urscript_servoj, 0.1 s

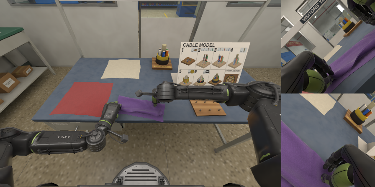R joints 81 34 -95 117 44 -83 90, 459 -82 837, -3 0 -100, 100 -3 -3, 10, tips 16 35 125, 21 59 126, 4 59 125, -13 60 122, -28 62 109. L joints 46 51 -93 133 -33 -76 87, 428 128 821, 63 -1 -78, -76 21 -62, 0, tips 16 -46 121, 22 -57 126, 4 -54 124, -13 -51 122, -28 -53 109. Torso joints 354. Base. Head 0 48. Camera 101 1 1321, 67 0 -74, 0 -100 0
servoj([1.4160, 0.5954, -1.6596, 2.0485, 0.7594, -1.4552, 1.5682]) # right
rq_move(230) # right
set_thumb([0.016, 0.035, 0.125]) # right
set_index([0.021, 0.059, 0.126]) # right
set_middle([0.004, 0.059, 0.125]) # right
set_ring([-0.013, 0.060, 0.122]) # right
set_little([-0.028, 0.062, 0.109]) # right
servoj([0.8086, 0.8961, -1.6312, 2.3252, -0.5718, -1.3307, 1.5160]) # left
rq_move(255) # left
set_thumb([0.016, -0.046, 0.121]) # left
set_index([0.022, -0.057, 0.126]) # left
set_middle([0.004, -0.054, 0.124]) # left
set_ring([-0.013, -0.051, 0.122]) # left
set_little([-0.028, -0.053, 0.109]) # left
set_torso([0.354])
set_base([0.000, 0.000, 0.0000])
set_head([0.0011, 0.8370])

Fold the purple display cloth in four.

servoj([1.4035, 0.5939, -1.6666, 2.0424, 0.7430, -1.4454, 1.5714]) # right
rq_move(238) # right
set_thumb([0.015, 0.036, 0.125]) # right
set_index([0.021, 0.057, 0.125]) # right
set_middle([0.004, 0.057, 0.125]) # right
set_ring([-0.013, 0.059, 0.122]) # right
set_little([-0.028, 0.061, 0.109]) # right
set_thumb([0.017, -0.060, 0.115]) # left
set_index([0.020, -0.045, 0.121]) # left
set_middle([0.004, -0.051, 0.123]) # left
set_base([0.000, 0.000, 0.0001])
